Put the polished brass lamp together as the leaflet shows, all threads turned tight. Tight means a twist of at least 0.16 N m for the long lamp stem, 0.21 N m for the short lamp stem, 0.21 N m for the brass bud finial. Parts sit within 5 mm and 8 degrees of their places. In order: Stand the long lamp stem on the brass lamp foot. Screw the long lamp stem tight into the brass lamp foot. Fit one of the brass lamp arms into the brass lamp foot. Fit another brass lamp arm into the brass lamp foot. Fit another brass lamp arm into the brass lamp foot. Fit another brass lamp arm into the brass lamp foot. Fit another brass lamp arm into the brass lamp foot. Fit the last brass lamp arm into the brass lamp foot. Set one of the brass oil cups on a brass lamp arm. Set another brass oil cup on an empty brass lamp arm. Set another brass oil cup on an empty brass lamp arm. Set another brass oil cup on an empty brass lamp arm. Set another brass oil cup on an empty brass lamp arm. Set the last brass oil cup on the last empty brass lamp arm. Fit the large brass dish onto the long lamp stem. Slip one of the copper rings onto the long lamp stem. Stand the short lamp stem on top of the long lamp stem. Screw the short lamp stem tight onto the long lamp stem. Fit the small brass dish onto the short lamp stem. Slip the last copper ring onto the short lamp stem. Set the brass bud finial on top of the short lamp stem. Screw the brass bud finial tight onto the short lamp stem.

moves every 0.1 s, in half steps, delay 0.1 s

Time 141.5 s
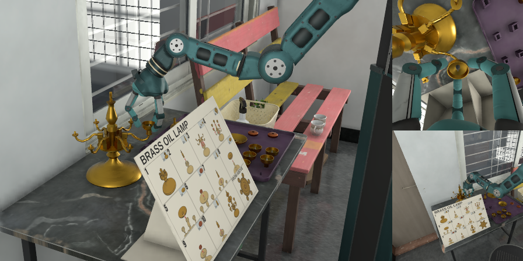C523 R473640581495600500600505508046t500469652i527516652m473516652e557591570

R543464517500482500500t500498501
R578474531502472496500
R602496540501466494500
R614514544499466493500
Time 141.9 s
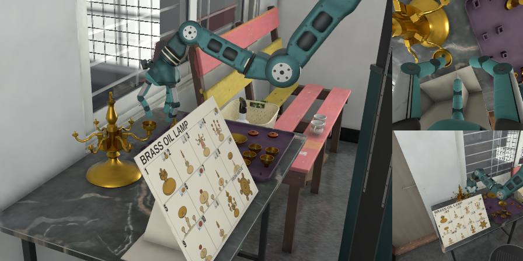C523 R484633585495600500597505523051t500466652i530517652m471517652e563594572

R620528542497466492500
R620534540495466491500
R619538533494468493500
R619540528494470495500
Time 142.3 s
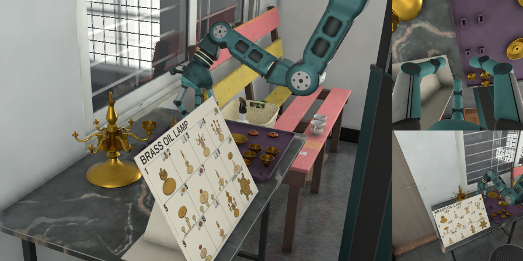C523 R509639594500600497589501546051t500466653i530517652m471517652e579601574

R622544523495470496500
R622546517495472497500
R621548505498476499500
R620550498502476501500
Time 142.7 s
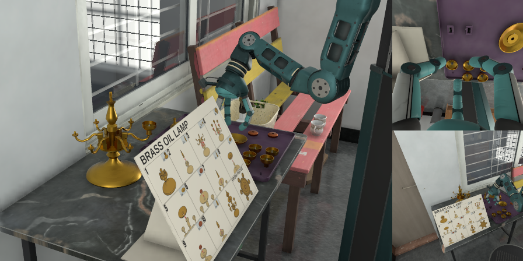C523 R535648598502600494577503563051t500466653i530517652m471517652e594605571

R615552489505476503500
R604554484508478502500
R572554487508484502500
R538550493504492500500
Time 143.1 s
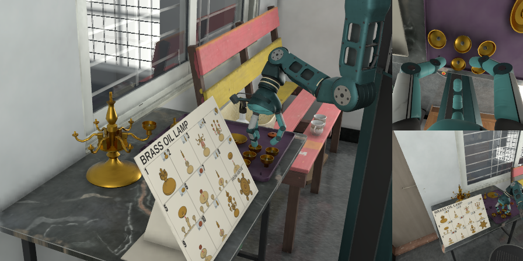C523 R558659596500600498566502575051t500466653i530517652m471517652e607606558

R514530498
hold
hold
R500502500
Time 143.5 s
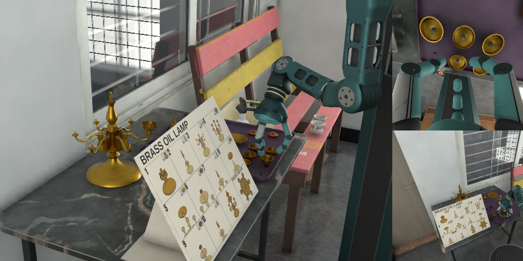C523 R561664596500600499564501577051t500466653i530517652m471517652e609605554

R501510498503498499500
R501518498
R501526498
R500530500
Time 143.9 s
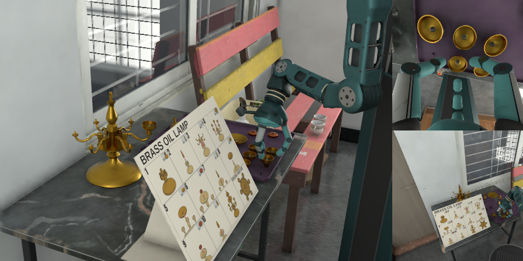C523 R561667595500600500564499577051t500466653i530517652m471517652e609605554

R500526500
R500520500
hold
hold
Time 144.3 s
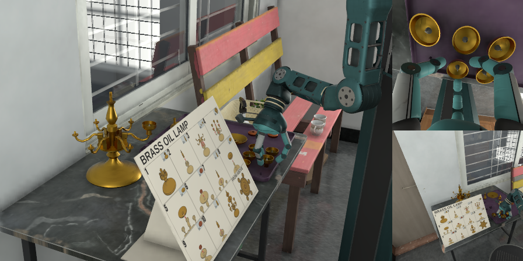C523 R561672595500600500564499577051t500466653i530517652m471517652e609605554

R500500500
hold
Rt500503500i498499500m502499500
Rt500509500i493496500m507496500
Rt500512500i490494500m510494500
Rt500501500i498499500m501499500
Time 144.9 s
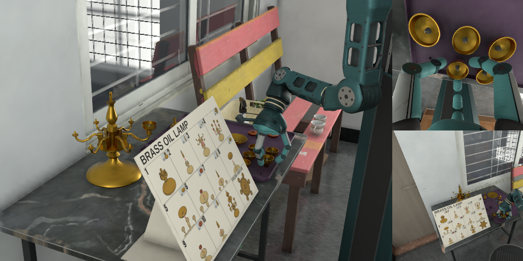C523 R561672595500600500564499577046t500469653i528516652m473516652e609605554

Rt500503498i496498498m504498498
Rt500507496i492495496m508495496
Rt500509497i490494496m510494496
hold
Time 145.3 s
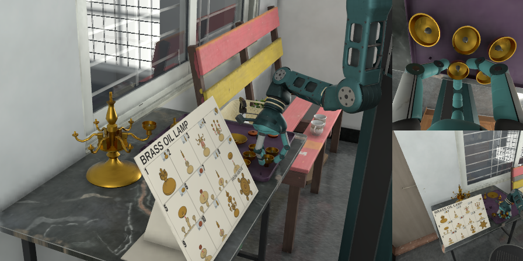C523 R561672595500600500564499577037t500474652i524514652m477514652e609605554

hold
R500480500
R494458499
R462436496500494500500
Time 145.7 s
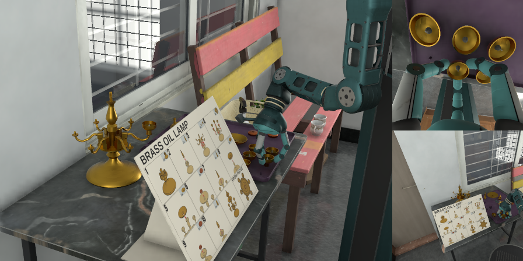C523 R561671595500600500564499577037t500474652i523513652m477513652e609605554

R428422493499490497500
R404416489496490494500
R391416488494492489500
R388416490495498482500
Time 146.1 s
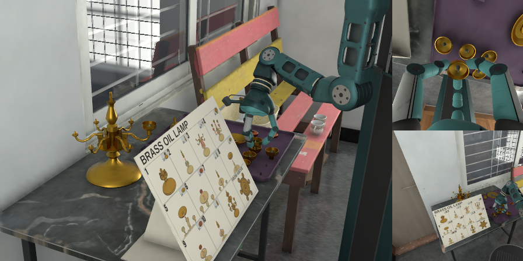C523 R548655594503600500559498581037t500474652i523513652m477513652e604606562

R385418491497506479500
R381432491501520489500
R374450491506532505500
R371468485508538517500
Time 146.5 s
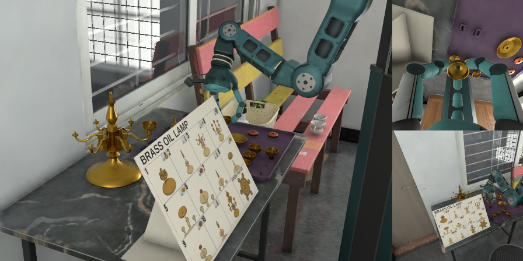C523 R523638592515599498563492577037t500474652i523513652m477513652e580601575

R369480475508540521500
R374484458505538518500
R381484439503534512500
R389482420503530508500
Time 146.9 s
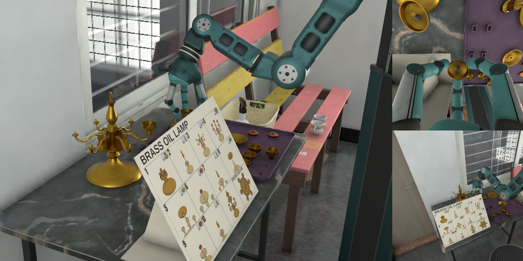C523 R495633586504600501582496557037t500474652i523513652m477513652e566596575

R397482409502530505500
R403484405504532506500
R410490408505530509500
R435510431503522508500
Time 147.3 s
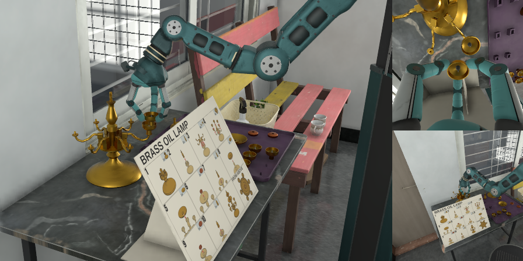C523 R472629567501600502593498536037t500474652i523513652m477513652e552588566

R464528459501514507500
R485526484502508505500
hold
Ri492494497m508494497
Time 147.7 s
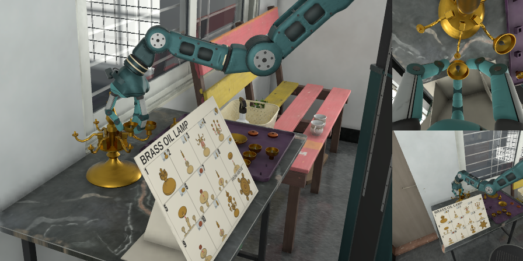C523 R462632556498600504597501525036t500474652i523513652m477513652e546583560

Ri492494497m508494497
Ri492494496m508494497
Ri492494496m508494497
Ri492494496m508494496
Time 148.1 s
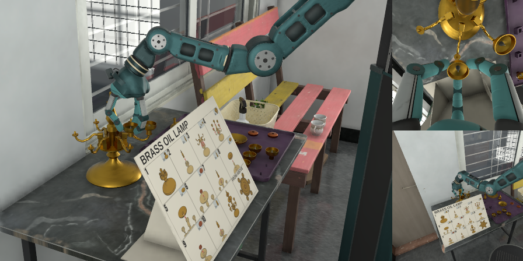C523 R462632556497600504597502524037t500474652i523513652m477513652e547584560

Ri492494497m508494497
Ri492494497m508494497
Rt500508497i492494497m508494497
R500502500i492493497m508494497
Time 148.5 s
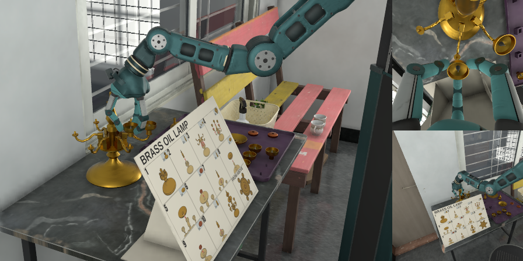C523 R462632557497600504597502524037t500474652i523513652m477513652e547584560

Ri492493497m508494497
R500504500i492493496m508494496
R497510501i492493496m508493496
R496518500i492493496m508493496
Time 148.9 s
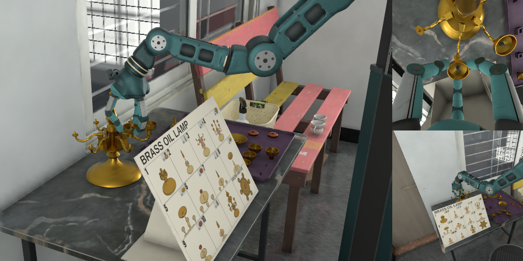C523 R462633557497600504597502524036t500474652i523513652m477513652e547584560

R497518501i492493497m507494497
R498516499i492493497m507494497
R500512500i492493497m507493497
R500510500i492493496m507493496
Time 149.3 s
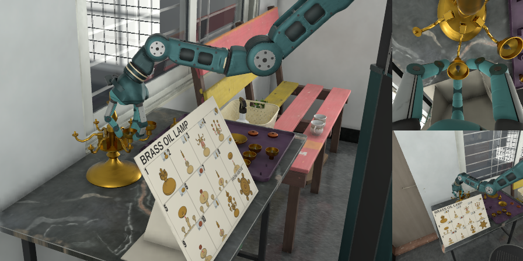C523 R462637557497600504597502524036t500474652i523513652m477513652e546583560

R500510500i492493496m507493496
R500508500i492493496m507493496
Ri492493497m507493497
Ri492493497m507493497
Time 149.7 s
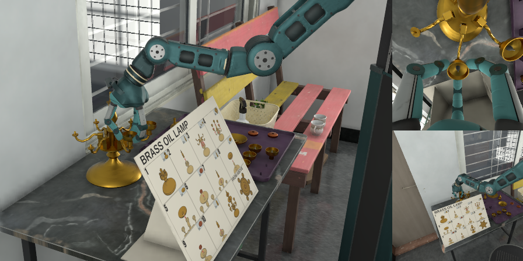C523 R462639557497600504597502524036t500474652i523513652m477513651e547583560

R500500500i492493496m507493497
Ri492493496m507493497
R500502500i492493496m507493497
R500504500i493493497m507493497
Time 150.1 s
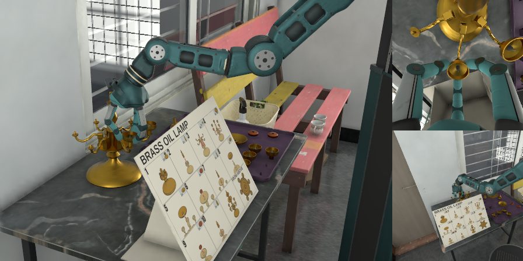C523 R462639557497600504597502524036t500474652i523513652m477513651e547583560

R499508502i493493497m507493497
R499508502i493493497m507493497
Ri492493496m507493497
Ri492493496m507493497
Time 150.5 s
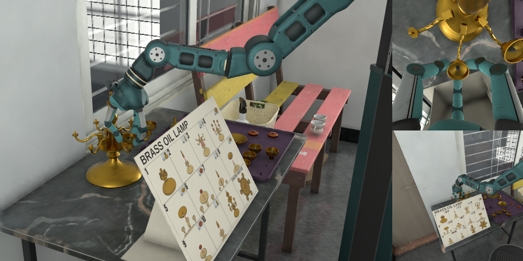C523 R462641557497600504597502524036t500474652i523513652m477513651e546583560

R500500500i493493496m507493497
Ri493493497m507493497
Ri493493497m507493497
Rt500504499i496496499m504496499
Rt500499500i499500500m501500500
R500500500500502500500i501500500m499500500
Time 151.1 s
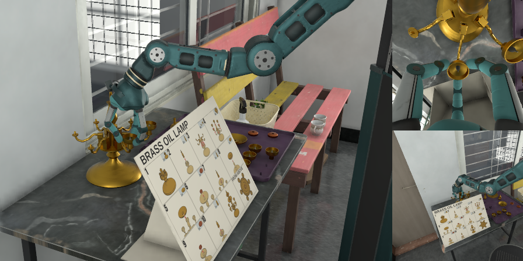C523 R462641557497600504597502524037t500474652i524514652m477514652e546583560

Rt500498500i501501500m499501500
Rt500498500i502501500m498501500
R500500500500502500500t500497500i502501500m498501500
R500490500500500500500t500495500i504502500m495503500
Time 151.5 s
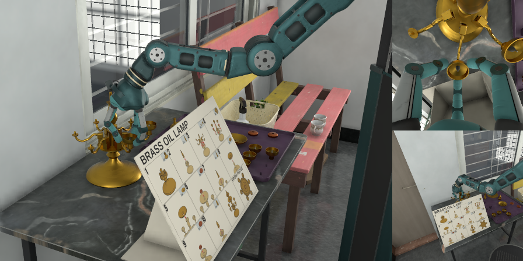C523 R462641557497600504597502523042t500471652i525515652m475515652e546583560

R500470500m496502500
R511460520498492499500t500497500i503502500
R532466559498484499500
R554480589497478497500
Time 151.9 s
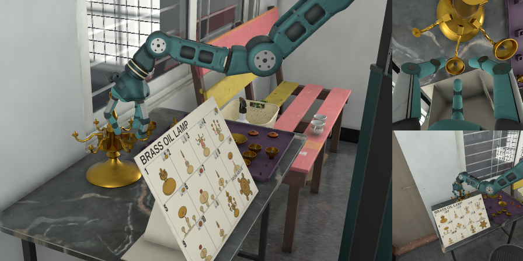C523 R463635560497600503596502527051t500466652i529517652m471517652e547584561

R573490600497478497500
R586498597497480497500
R599504587497478497500
R606510575499476497500
